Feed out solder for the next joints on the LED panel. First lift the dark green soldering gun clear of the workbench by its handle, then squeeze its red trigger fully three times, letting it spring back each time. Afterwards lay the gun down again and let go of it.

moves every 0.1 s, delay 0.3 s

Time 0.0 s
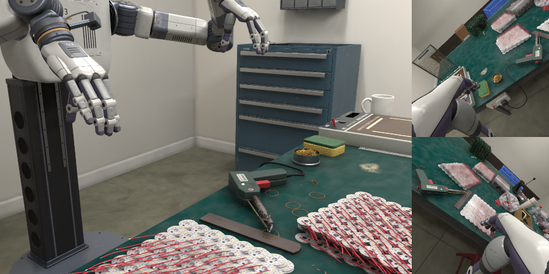C516 R450538416500600500580500440096t515488623i521606624m504606625r487607622l472604602e352518423 L523513524500600500420500560096t515512623i521394624m504394625r487393622l472396602e511506611

hold
Rm500498500
Ri498500500m500481499r500489501l500498501
Ri496500500m500456485r500458494l502476507
Ri495500500m502445462r502437467l506446496
Rm502460457r503450448l507439468
Ri498500500m502483470l505462455
Rm501496487l501489465
Rm500499494l500501487
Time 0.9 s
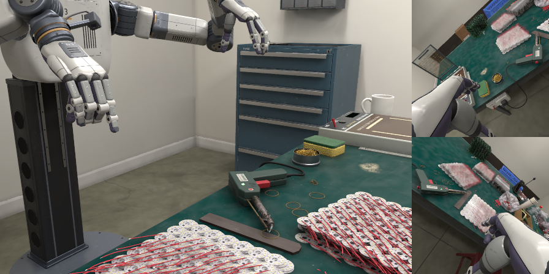C516 R450538416500600500580500440076t515488623i517605624m505552599r488549602l476562605e352518423 L523513524500600500420500560096t515512623i521394624m504394625r487393622l472396602e511506611

Rm500500495r500501495l501500495 Lt500499500i500501500m500501500r500501500l500501500
Rl501501496 L500501497500501499500t500489501i500512501m500512500r500512500l500509505
Rr500500498l501500498 L501503492501502498500t500488501i500514501r500512500l500508504
Rr500500499l500501499 L502508481501503497500t500486501i500513500m500512500r500512500
L503513469502505495500t500487500i500512500m500512500r500512500l501511503
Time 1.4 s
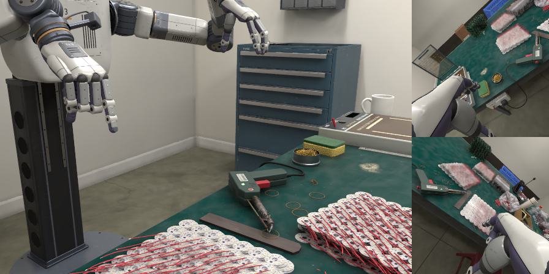C516 R450538416500600500580500440072t515488623i515605624m506544575r490540568l479538562e352518423 L523513524500600500420500560096t515511623i521396625m504395625r487394622l472397603e511506611

L504519459502507494500t500489500i500505500m500512500r500511500l500506502
L504523452503508493500t500495500i500505500m500505500r500505500l500505501
L504526449503508492500i500501500r500503500l499501499
L504526448502507492500t500494500i500505500m500501500r500502500l499500499
L505527449502507493500t499500500i500501500m500501500l499498498
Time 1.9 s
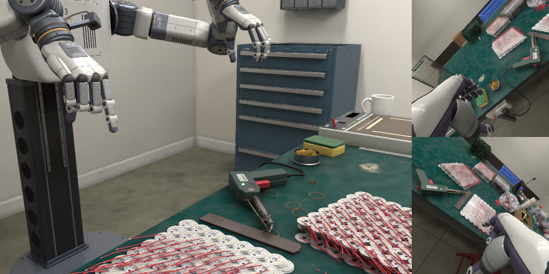C516 R450538416500600500580500440072t515488623i515606624m506544574r490540566l479539560e352518423 L525519510508600503426504567060t515490624i521415625m504416625r488415622l473415610e512508602

L505529450502507493500t500494500i500504500m500503500
L505530450502508493500t500502500i500499500m500501500
L505531450502508493500m500501500e490507463
L505531451502508492500e489505463
L504532451502508492500t500501500e487504464
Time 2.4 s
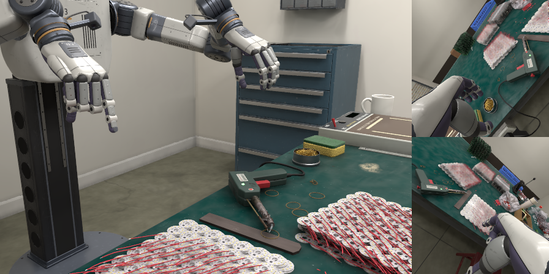C516 R450538416500600500580500440072t515488623i515606624m506544574r490540566l479539560e352518423 L528533484521598506436509576053t515486625i521419625m504417625r488417622l473416609e511513581

L504533452502508491500
L504534455502509491500
L503534461503510491500
L503531470503510490500
L502523481502508492500
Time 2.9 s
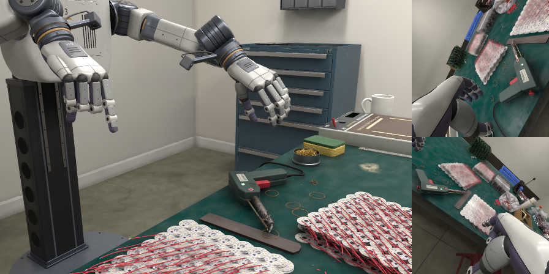C516 R450538416500600500580500440072t515488623i515606624m506544574r490540566l479539560e352518423 L531549459535593507449512585056t515489625i521418625m504418625r488417622l472415609e505515561

L501516491501506494500
L500508497500504497500
hold
hold
hold
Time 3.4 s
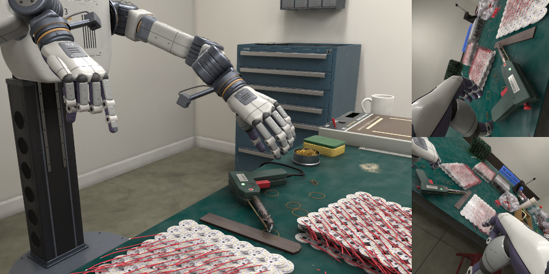C516 R450538416500600500580500440072t515488623i515606624m506544574r490540566l479539560e352518423 L533561448548588506463514592056t515489625i521418625m504418625r488417622l472415609e498519550

L500503500r500504500l500504500
L500508500t501493500i500504500m500502500
L500516500t500496500m500504500
L500521500t500491499i500505500
L500523500t499500500i500501500m500501500
L500521499t500492499i500505499m500502499r500506500l500506500
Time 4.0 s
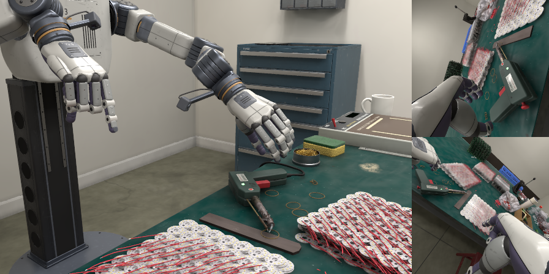C516 R450538416500600500580500440072t515488623i515606624m506544574r490540566l479539560e352518423 L533563448548588505464514592054t515487625i521418625m504418625r488420622l472418609e497520551

L500515499t500497500i500505500m500505500r500505500
L499509500t500496500r500505500l500506500
L500504500t500498500i500504500m500504500r500504500l500504500
Li500504500m500505500
Lt501490498i500505499m500503499
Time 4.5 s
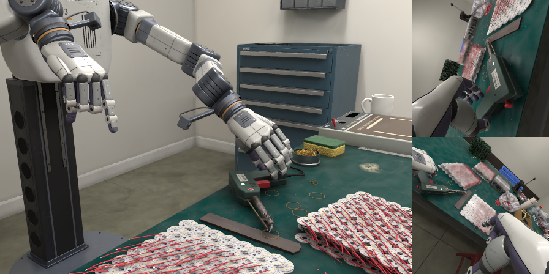C516 R450538416500600500580500440072t515488623i515606624m506544574r490540566l479539560e352518423 L533573447548588505464514592039t515478624i521425625m504423625r488425622l472424609e495525550

Lt500497500i500504500m500504500r500505500l500505500
Lt500503500i500499500m500505500r500505500l500505500
Lt500495500i500503500m500502500
Lt502481495i500510498m500503499
Lt503468489i499516496m500506498
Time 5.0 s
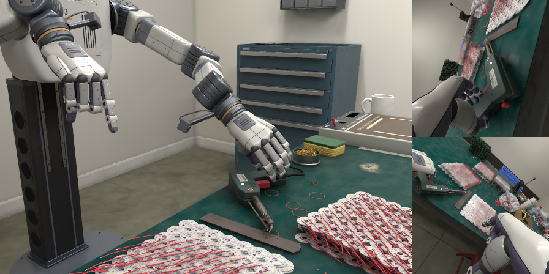C516 R450538416500600500580500440072t515488623i515606624m506544574r490540566l479539560e352518423 L533574447548588505464514592031t515475624i521430625m504429625r488430622l472429609e494525550

Lt503469488i499516495m500508497
Lt503469488i499519494m500511496r500502500l500502500
hold
Lr500502500
hold
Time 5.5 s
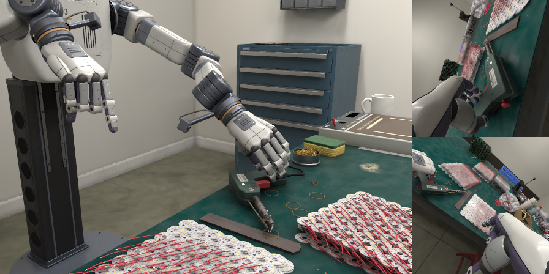C516 R450538416500600500580500440072t515488623i515606624m506544574r490540566l479539560e352518423 L533574447548588505464514592028t515472623i521430625m504429625r488434622l472432609e495525550

hold
R504500500501500499500t500511501i500489501 L500495500
R508500501503501497500 L500489500
R516500503505502494500t500514501i500486501 L501481500498499504500e507489503
R522500504508503491500t500504501i500496501 L501476501496499508500
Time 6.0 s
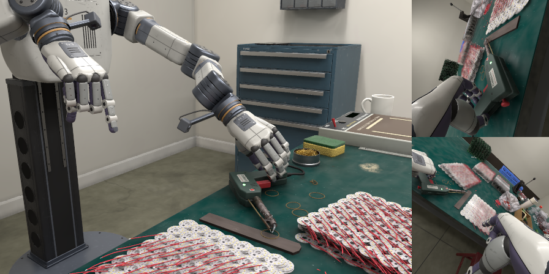C516 R450538416500600500580500440071t515488623i515605624m506544574r490540566l479539560e352518423 L533574447548588505464514592027t515472624i520430625m504430625r488436622l472434609e494525550

R528500505510504488500t500515501i500484501m500500498r500500498l500500498 L501475501494499512500
R531500505511504486500t500504500i500496500m500500501r499500500l500500499 L502480501493499515500
R532501505511504485500t500500499i500500499m500500501r500500501 L502483500493498516500
R531501505512505486500t500498499i500501499m500500501r500500501l500500501 L502487501493498516500
R530501506512505486500t500512499i500487499m500500497r500500498l500500499 L502488501492499516500
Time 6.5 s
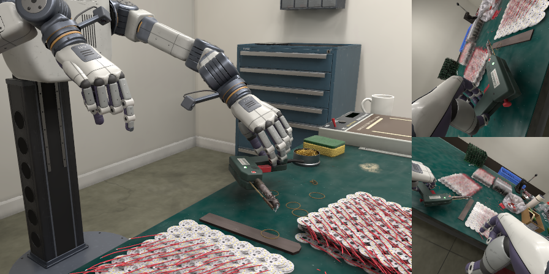C516 R461538418515598513577497436041t515507625i515584626m506544573r490540565l479539559e357522424 L533565448537593501461515591028t515472624i521430625m504430625r488436621l472434609e498521552

R529501506512504486500t499500500i499500500m500500499r500500499l500500501 L502490502492499516500
R528502507511504486500t500498500i500505500m500500501r500500501 L502491502492498516500
R527503506512505485500t500494500r500500501 L502491502493498516500
R525503506512505485500m500500501 L502491501493499515500
R525503506512505485500e511523515 L502492501492499516500
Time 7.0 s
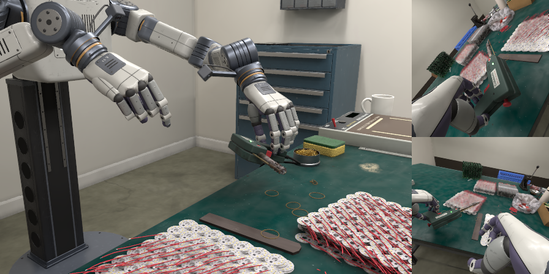C516 R478538422539587531570493429037t515510625i515581625m506544573r490540565l478539559e364529427 L533559448510599489455515588028t515472624i521430625m504430625r488436621l472434609e500520555

R524502507512505486500 L502493501492498516500
R523504508512504486500 L502494501493498516500
R522504507511504486500 L501494501493498516500
R521504507511505486500 L500494501493499516500
R520503508512505486500 L501494501492499515500
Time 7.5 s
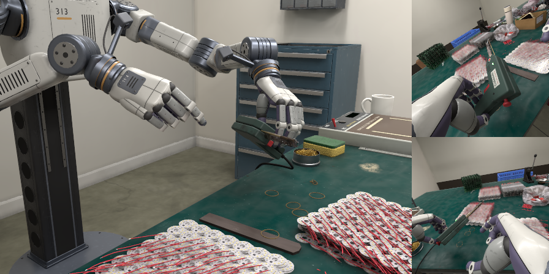C516 R492538426562565543562493422043t515507624i515587625m506544574r490540566l478539560e369540434 L533555448483595476448512585027t515472624i520430625m504430625r488436621l472434609e501521557

R520504508512505485500 L501494501492498515500
R519504508512505485500 L501494502493498516500
R517505508512504486500 L501494501493499516500
R515504508511504487500 L501495501493499514500
R512504506509504489500 L500495501494499512500
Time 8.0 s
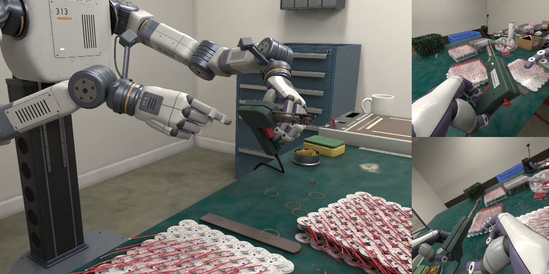C516 R504539430579537549554495416043t515507624i515587625m506544574r490540566l478539560e375550443 L532552448459583463443508582027t515472624i520430625m504430625r487436621l472434609e500524557

R508503505506503492500 L499495501496499509500
R505501503504502495500 L499495500497499506500
hold
R500500500501500499500
R500500500
